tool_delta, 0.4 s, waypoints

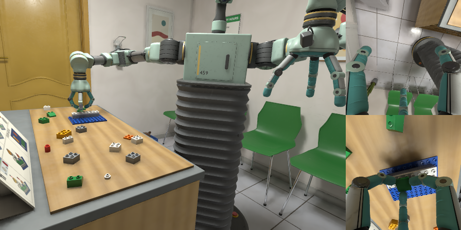R -455 239 1017, 1 100 0, 99 -1 -17, 32, tips 0 -26 133, 20 10 133, -21 11 133. L 319 49 486, 0 100 0, -98 0 22, 142, tips 0 82 147, 71 -41 147, -71 -41 147. Base. Camera 298, 1 23 97, 100 -6 0

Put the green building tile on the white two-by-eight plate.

R499500505500500500486t500503499i498498499m502497499 L501499500500500500500 B500500501
